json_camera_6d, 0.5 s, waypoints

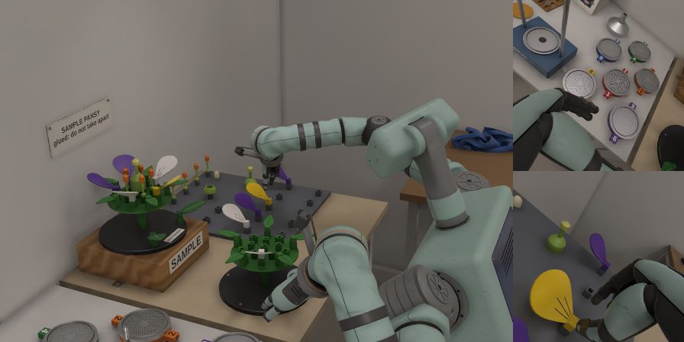R 35 37 1942, -13 88 46, 41 -38 83, 12, tips 13 22 104, 13 57 106, 6 36 62. L 53 196 1137, 6 8 100, 71 -70 1, 81, tips 13 10 103, 18 -89 104, 3 -89 105. Base. Camera 1680, -3 -91 -41
{"right": {"position": [0.035, 0.037, 1.942], "rotation": [-0.904, -0.294, 0.309, 0.407, -0.380, 0.830], "gripper": 0.012, "thumb": [0.013, 0.022, 0.104], "index": [0.013, 0.057, 0.106], "middle": [0.006, 0.036, 0.062]}, "left": {"position": [0.053, 0.196, 1.137], "rotation": [-0.699, -0.708, 0.098, 0.712, -0.702, 0.012], "gripper": 0.081, "thumb": [0.013, 0.010, 0.103], "index": [0.018, -0.089, 0.104], "middle": [0.003, -0.089, 0.105]}, "base": [0.000, 0.000, 0.000]}

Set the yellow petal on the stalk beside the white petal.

{"right": {"position": [0.037, 0.083, 1.966], "rotation": [-0.900, -0.302, 0.315, 0.418, -0.383, 0.824], "gripper": 0.012, "thumb": [0.013, 0.022, 0.104], "index": [0.013, 0.057, 0.106], "middle": [0.006, 0.036, 0.062]}, "left": {"position": [0.053, 0.195, 1.137], "rotation": [-0.699, -0.708, 0.098, 0.712, -0.702, 0.011], "gripper": 0.081, "thumb": [0.013, 0.010, 0.103], "index": [0.018, -0.089, 0.104], "middle": [0.003, -0.089, 0.105]}, "base": [0.000, 0.000, 0.000]}
